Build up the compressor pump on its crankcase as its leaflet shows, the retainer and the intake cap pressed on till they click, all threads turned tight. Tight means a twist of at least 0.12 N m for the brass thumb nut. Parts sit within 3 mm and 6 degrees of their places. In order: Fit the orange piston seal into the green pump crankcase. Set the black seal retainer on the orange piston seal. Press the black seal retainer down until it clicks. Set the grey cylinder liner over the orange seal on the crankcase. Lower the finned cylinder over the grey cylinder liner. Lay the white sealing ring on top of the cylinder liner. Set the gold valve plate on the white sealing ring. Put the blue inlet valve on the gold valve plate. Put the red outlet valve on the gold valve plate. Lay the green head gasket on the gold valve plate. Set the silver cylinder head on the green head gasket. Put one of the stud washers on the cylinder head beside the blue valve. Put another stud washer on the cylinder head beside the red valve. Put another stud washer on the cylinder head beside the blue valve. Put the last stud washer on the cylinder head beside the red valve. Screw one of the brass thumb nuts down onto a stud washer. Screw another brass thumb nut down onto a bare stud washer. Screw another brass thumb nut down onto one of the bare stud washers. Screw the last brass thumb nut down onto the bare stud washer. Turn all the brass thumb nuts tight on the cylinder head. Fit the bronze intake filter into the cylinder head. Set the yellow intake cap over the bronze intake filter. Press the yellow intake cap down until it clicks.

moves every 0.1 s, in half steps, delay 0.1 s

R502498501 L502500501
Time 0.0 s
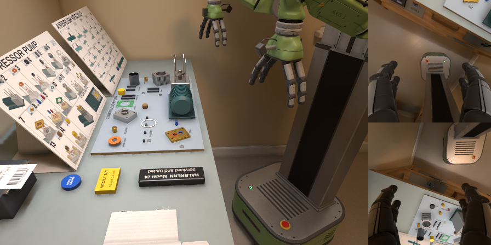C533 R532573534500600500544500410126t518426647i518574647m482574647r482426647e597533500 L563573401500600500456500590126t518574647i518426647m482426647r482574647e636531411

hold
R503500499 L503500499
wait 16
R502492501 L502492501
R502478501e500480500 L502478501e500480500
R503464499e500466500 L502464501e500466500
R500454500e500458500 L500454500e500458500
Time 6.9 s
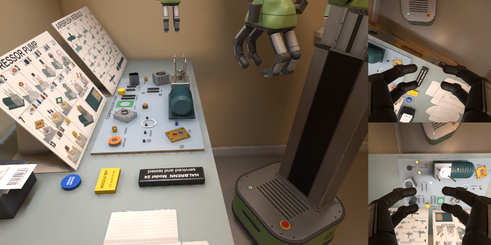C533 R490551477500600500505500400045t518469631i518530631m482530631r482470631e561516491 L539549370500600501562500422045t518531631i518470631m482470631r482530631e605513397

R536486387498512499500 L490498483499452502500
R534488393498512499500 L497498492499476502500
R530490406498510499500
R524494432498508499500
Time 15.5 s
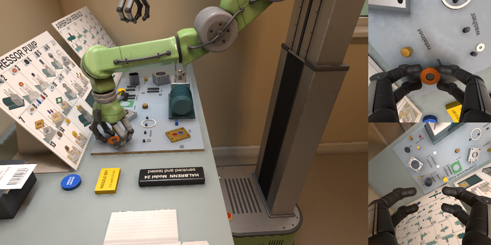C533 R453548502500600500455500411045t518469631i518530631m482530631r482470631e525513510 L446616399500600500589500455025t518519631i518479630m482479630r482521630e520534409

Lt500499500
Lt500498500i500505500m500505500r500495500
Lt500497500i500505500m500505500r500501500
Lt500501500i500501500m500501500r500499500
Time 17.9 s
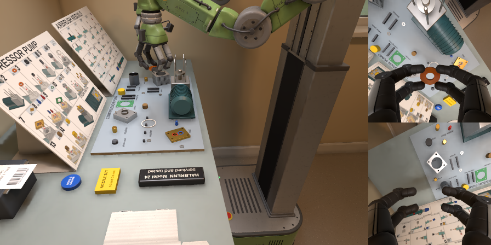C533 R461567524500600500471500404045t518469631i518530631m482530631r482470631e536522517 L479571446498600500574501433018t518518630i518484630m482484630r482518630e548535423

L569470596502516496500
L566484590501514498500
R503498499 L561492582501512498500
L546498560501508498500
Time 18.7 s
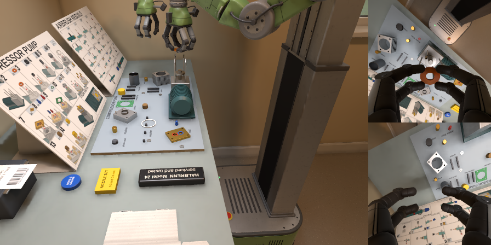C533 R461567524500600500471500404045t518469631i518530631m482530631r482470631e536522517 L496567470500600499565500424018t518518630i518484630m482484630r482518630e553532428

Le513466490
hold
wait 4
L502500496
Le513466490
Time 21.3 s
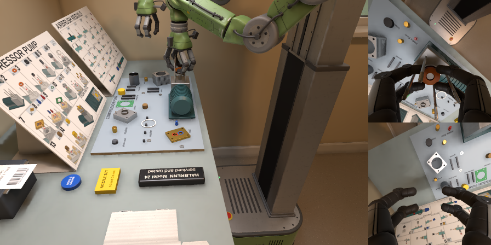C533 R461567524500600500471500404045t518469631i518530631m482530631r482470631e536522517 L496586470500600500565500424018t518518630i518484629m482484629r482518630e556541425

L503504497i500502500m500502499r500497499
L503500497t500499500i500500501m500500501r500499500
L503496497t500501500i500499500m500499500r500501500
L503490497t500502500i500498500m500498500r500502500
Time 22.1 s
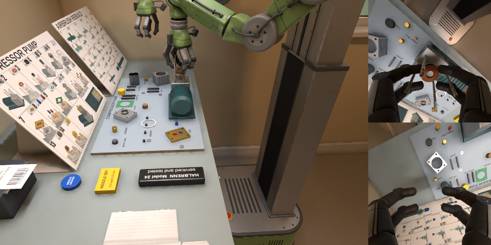C533 R461567524500600500471500404045t518469631i518530631m482530631r482470631e536522517 L496584469500600500565500424025t518521630i518481629m482481630r482521630e556540425

Li500498501m500498501r500501500
Li500498501
Lt500496501i500502501m500502501r500497501
L501498498t500494500i500504500m500505500r500495500
Lt500495500i500505500m500505500
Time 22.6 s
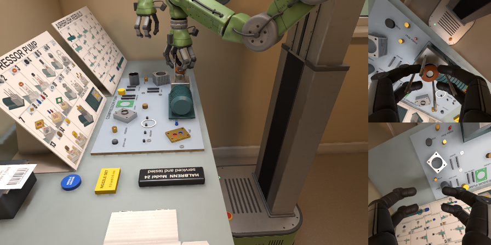C533 R461567524500600500471500404045t518469631i518530631m482530631r482470631e536522517 L496584469500600500565500424022t518519631i518481631m482481631r482519631e556540425

L503498499t500497500i500505500m500505500r500495500
L503498499t500498500i500505500m500505500r500495500
Lt500498500i500505500m500505500r500495500
L503498499t500497500i500505500m500505500r500495500
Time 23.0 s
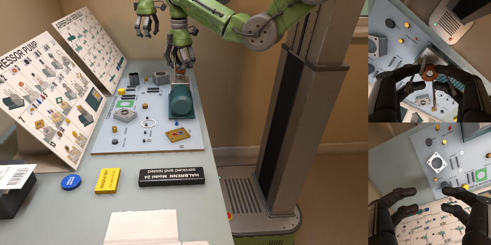C533 R461567524500600500471500404045t518469631i518530631m482530631r482470631e536522517 L496583469500600500565500424013t518515630i518486630m482487631r482514631e556540425

L503498499t500497500i500505500m500505500r500495500
Lt500496500i500505500m500505500r500495500
L503506499501500503500t500496500i500505500m500505500r500495500
L503516499t500496500i500505500m500505500r500495500
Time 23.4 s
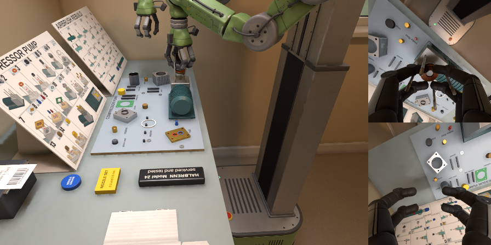C533 R461567524500600500471500404045t518469631i518530631m482530631r482470631e536522517 L496584469500600500565500424003t518511631i518492631m482492631r482508631e556540425

L503518499t500496500i500504500r500496500
L502516496t500496500
L503520497t500496501
L503524497t500499499i500503499m500504498r500496498
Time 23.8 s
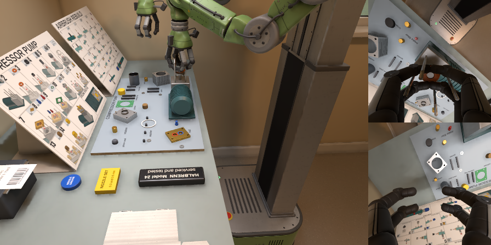C533 R461567524500600500471500404045t518469631i518530631m482530631r482470631e536522517 L496585470499600501565501424000t518507630i518494630m482494631r482507631e557541425

L503524497t500494496i500511494m500512493r500488493
L503522497t500490493i500518488m500518488r500482488
Lt500488492i500519486m500520486r500480486
Li500519487r500480487
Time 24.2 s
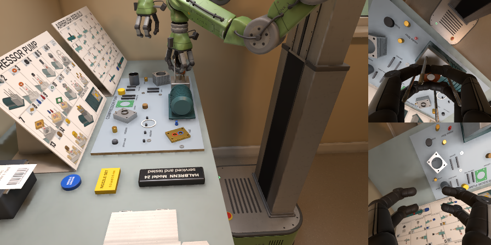C533 R461567524500600500471500404045t518469631i518530631m482530631r482470631e536522517 L495587470498600501565502424000t518506629i518496629m482495629r482506629e557541425

Lm500519487
hold
R501500498500498500500t500505500i500497500m500497500r500503500 Li500518488r500481488
R505504498500490500500t500506500i500495500m500495500r500505500 L505504498t500495496i500510493m500511492r500489493
R512510496500476500500i500495500m500495500r500505500 L505486498t500507500i500494499m500495499r500505499
R523520492500454500500t500503499i500495498m500495498r500505498 L503458497t500516503i500482501m500483501r500516501
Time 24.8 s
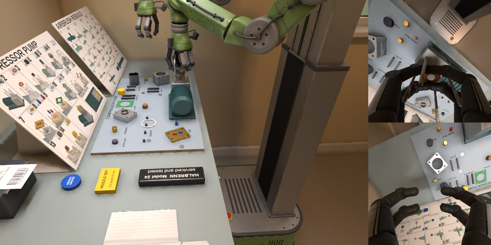C533 R462568524500600500479500402036t518475631i518526631m482526631r482474631e537523517 L496586469499600500565501424000t518508629i518496628m482494629r482506629e557541425

R536528487500432500500t500512495i500481491m500481491r500519491 L503430499t500515502i500481502m500483501r500517502
R546534484500416500500t500499500i500499500m500499500r500501500 L505420498m500486502
R550540484500406500500t500506497i500487495m500487495r500513495 L503424493
R551542482500402500500t500494503i500509505m500509505r500491505 L490438468498504499500
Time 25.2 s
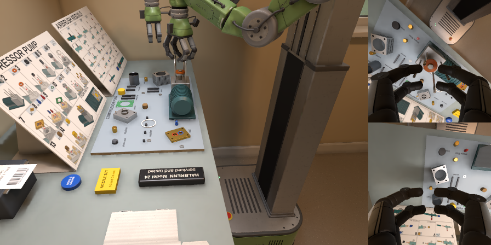C533 R470575521500600500535500406022t518479629i518517628m482517628r482483628e546525516 L496571469499600501565501424029t518523631i518478630m482478630r482522630e555534426

R549544481500402500500i500507503m500507503r500493503 L474454437499508497500
R546542482500402500500 L462476409501512498500
R546542482500402500500 L456494391500514500500
R548542483500404500500e549496497 L454504386497514501500
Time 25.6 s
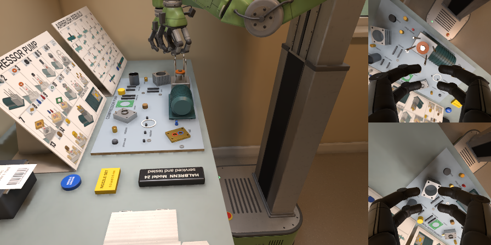C533 R479584518500600500588500452032t518476631i518524630m482524630r482476630e557526515 L489565452500600501559501419030t518523631i518477630m482477630r482523630e555529422

R550544484500404500500 L454504386497514501500
R550542484500404500500 L454504386499514502500
R550544484500402500500 L454506386499514502500
R548542483500402500500 L452504385497514501500
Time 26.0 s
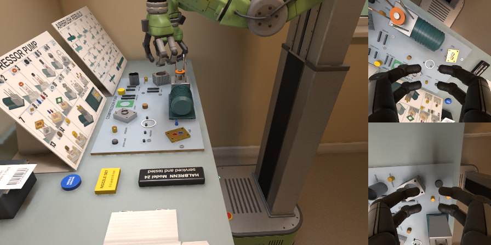C533 R490594514500600500598500520032t518475631i518524630m482524630r482476630e566526514 L479566428500600501551501414030t518523631i518477630m482477630r482523630e552527418

R548544483500404500500 L452504385497514501500
R543552485500412500500e538512503 L456504393497514501500
R540558488500424500500 L462504404497512501500
R525550493500452500500 L473502430497510501500
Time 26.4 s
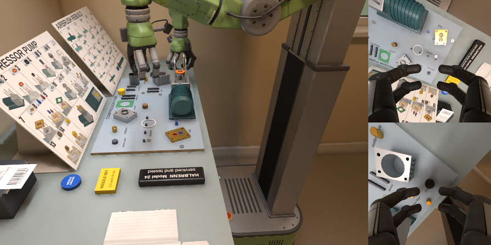C533 R498605511500600500567500574033t518475631i518524630m482524630r482476630e574528515 L470567406500600501542501409030t518523631i518477630m482477630r482523630e544526413

R512534496499480502500 L483498456499506502500
R504518500 L493498480
L498500495
hold
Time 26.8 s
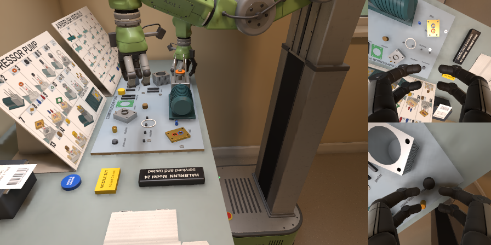C533 R500609511500600500560500580033t518475631i518524630m482524630r482476630e575529515 L467567400500600501539501408030t518523631i518477630m482477630r482523630e541525411

R502500501
hold
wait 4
R502500501 L504498502
hold
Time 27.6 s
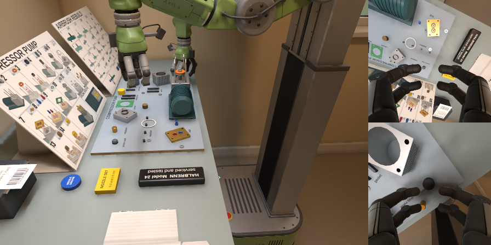C533 R500609511500600500560500580033t518475631i518524630m482524630r482476630e575529515 L467567400500600500539501408030t518523631i518477630m482477630r482523630e541525411

hold
hold
R500504500
R497510501
R497518501
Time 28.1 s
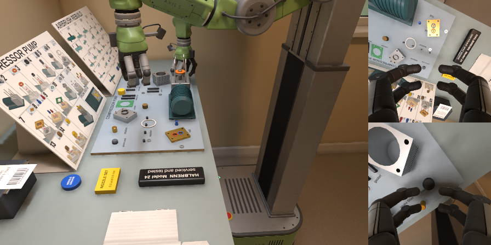C533 R499610511500600500560500580033t518475631i518524630m482524630r482476630e574529515 L467567400499600500539501408030t518523631i518477630m482477630r482523630e541525411

R500524500
R500524500500500500500
R502522501
R500516500 L502498501
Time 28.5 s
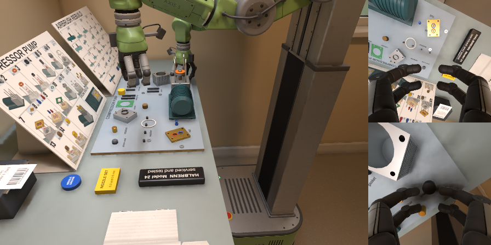C533 R499615511500600500560500580033t518475631i518524630m482524630r482476630e573531515 L467567400499600500539501408030t518523631i518477630m482477630r482523630e541525411

R504512500
R502506501
hold
hold
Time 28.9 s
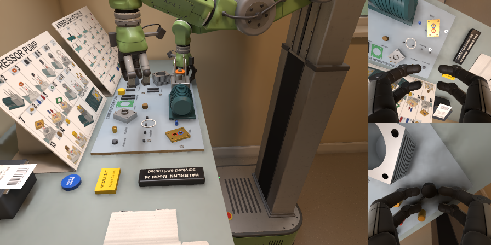C533 R499617511500600500560500580033t518475631i518524630m482524630r482476630e573532515 L467567400499600500539501408030t518523631i518477630m482477630r482523630e541525411

hold
Rt500508500i500495500m500495500r500505500
hold
Ri500495500m500495500r500505500
Rt500498499i500501500m500495500r500505500
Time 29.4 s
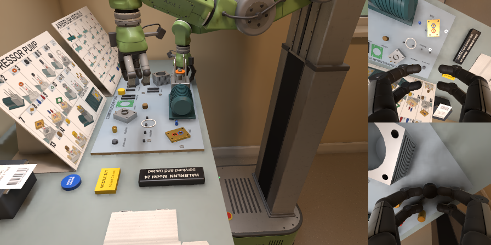C533 R499617511500600500560500580024t518481632i518522631m482520630r482480630e573532515 L467567400499600500539501408030t518523631i518477630m482477630r482523630e541525411

Ri500500499m500495500r500505500
Rm500495500r500505500
Rm500495500r500505500
Rm500495500r500505500
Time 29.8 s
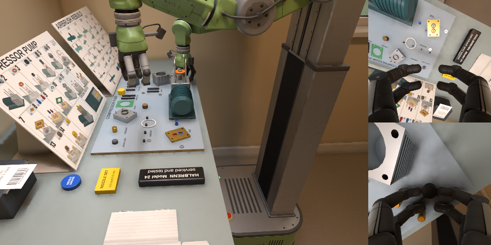C533 R499617511500600500560500580027t518479630i518522630m482514630r482486630e573532515 L467567400499600500539501408030t518523631i518477630m482477630r482523630e541525411

Rm500495500r500505500
Rm500495500r500505500
Rm500495500r500505500
Rm500495500r500505500
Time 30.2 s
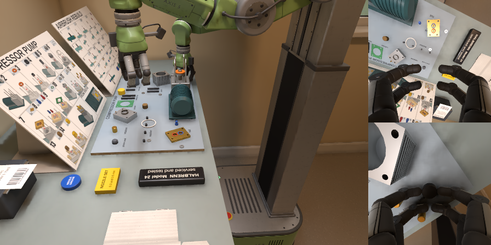C533 R499617511500600500560500580027t518479630i518522630m482508631r482492631e573532515 L467567400499600500539501408030t518523631i518477630m482477630r482523630e541525411

Rt500504500i500498500m500498499r500502499
Rt500508497i500491496m500493495r500507495
Rt500503501i500499501m500497500r500503500
Rt500505498i500495498m500494497r500506497
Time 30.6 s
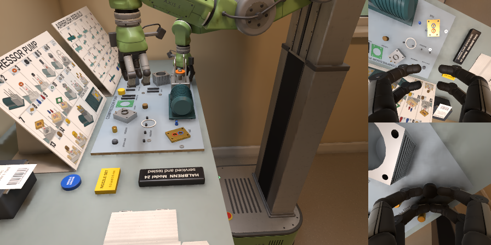C533 R499617511500600500560500580024t518481630i518521630m482506630r482494630e573532515 L467567400500600500539501408030t518523631i518477630m482477630r482523630e541525411

Rt500508496i500489495m500489494r500511494
Rt500511493i500484491m500485489r500515489
Rt500510495i500484492
Rt500511495i500483492m500484490r500516490
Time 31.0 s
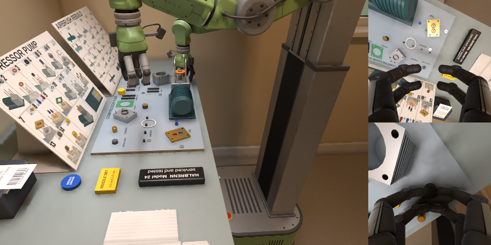C533 R499617511500600500560500580022t518483630i518521630m482506630r482494630e573532515 L467567400499600500539501408030t518523631i518477630m482477630r482523630e541525411

hold
hold
R503486499
R502468496500498500500
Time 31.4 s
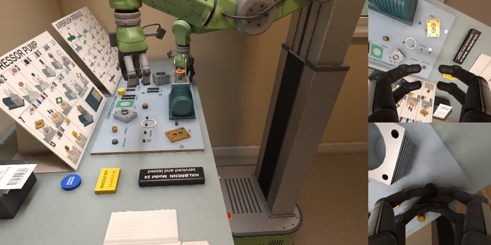C533 R499617511500600500560500580022t518483630i518521630m482506631r482494631e573531515 L467567400500600500539501408030t518523631i518477630m482477630r482523630e541525411

R502442490500492500500
R503420482500486500500
R502402468500478500500e508486506
R502394458501472498500e501500507 Le498500499
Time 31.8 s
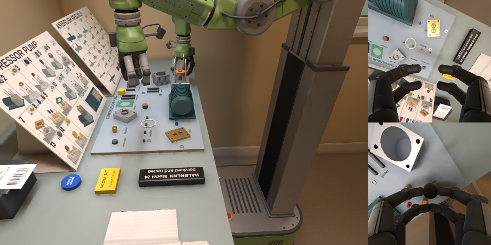C533 R499601507499600500552500585022t518483630i518521630m482506631r482494631e576528516 L467567400499600500539501408030t518523631i518477630m482477630r482523630e541525411

R502390453501470498500
R502390453501468498500
R502392449499468497500
R502398442499466497500
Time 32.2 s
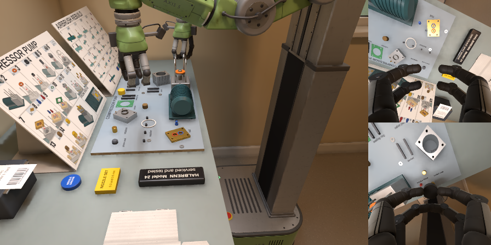C533 R499579497500600500532500595022t518483630i518521630m482506631r482494631e574523517 L467567400500600500539501408030t518523631i518477630m482477630r482523630e541525411

R505414426500464500500
R505436409500462500500
R504468402499464497500
R504494406499470497500
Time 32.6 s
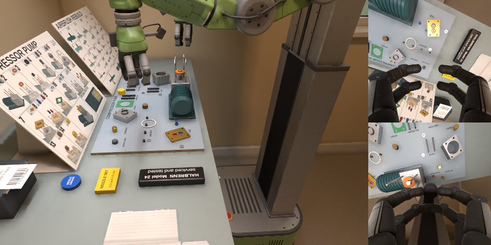C533 R500565480500600501506499600022t518483630i518521630m482506631r482494631e566517516 L467567400499600500539501408030t518523631i518477630m482477630r482523630e541525411

R503506430498478499500
R503506456497486501500
R503504482
hold
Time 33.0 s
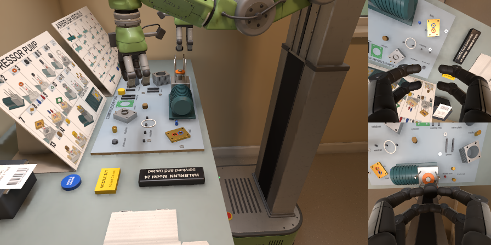C533 R500566469500600501495499600022t518483630i518521630m482506631r482494631e562518513 L467567400500600500539501408030t518523631i518477630m482477630r482523630e541525411

hold
hold
hold
hold
hold
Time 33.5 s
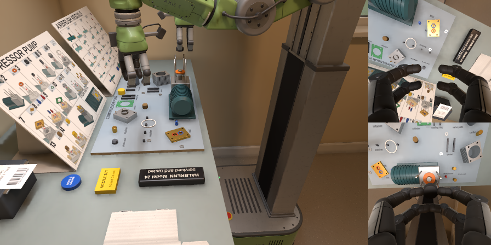C533 R500566469500600500495500600022t518483630i518521630m482506631r482494631e562518513 L467567400499600500539501408030t518523631i518477630m482477630r482523630e541525411

hold
R502508496
R502520494
R502534496
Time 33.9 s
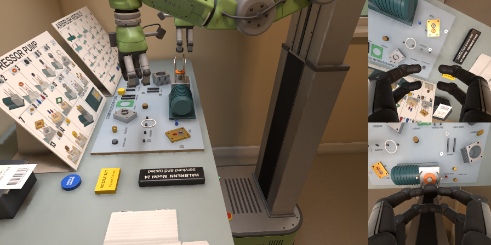C533 R500568468500600500495500600022t518483630i518521630m482506631r482494631e562520513 L467567400499600500539501408030t518523631i518477630m482477630r482523630e541525411

R503546499
R502552501500500500500
R502552501
R502548501
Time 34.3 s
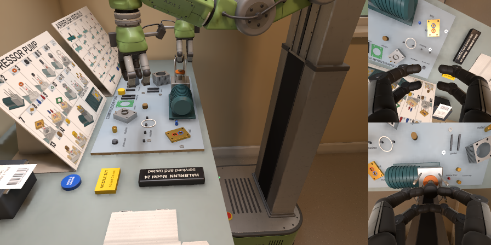C533 R500579468500600500495500600022t518483630i518521630m482506631r482494631e562524513 L467567400499600500539501408030t518523631i518477630m482477630r482523630e541525411

R502540501
R502528501e500526500 Le500498500
R502518501
R502508501
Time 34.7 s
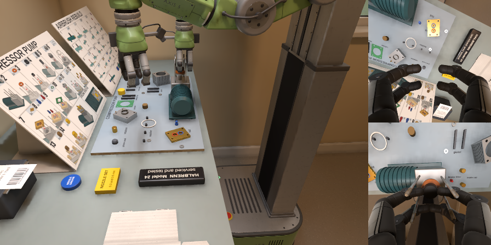C533 R500585468500600500495500600022t518483630i518521630m482506631r482494631e562529513 L467567400500600500540501408030t518523631i518477630m482477630r482523630e541525411

hold
hold
R502502501
Rt500508496i500487495m500488492r500512492
